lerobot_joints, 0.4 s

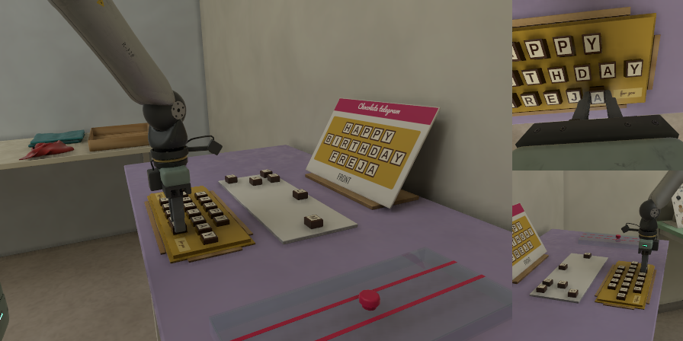R joints -37 28 -3 115 2 37 33, 420 262 32, 1 0 -100, 0 -100 0, 27. Torso joints 512. Camera 325 -421 322, 35 90 -27, 93 -38 -4
{"j1.pos": -36.8, "j2.pos": 28.3, "j3.pos": -2.6, "j4.pos": 114.7, "j5.pos": 1.5, "j6.pos": 36.7, "j7.pos": 33.4, "grip.pos": 24, "t1.pos": 512.4}

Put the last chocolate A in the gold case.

{"j1.pos": -36.7, "j2.pos": 29.1, "j3.pos": -2.5, "j4.pos": 114.8, "j5.pos": 1.6, "j6.pos": 35.6, "j7.pos": 33.3, "grip.pos": 21, "t1.pos": 512.4}
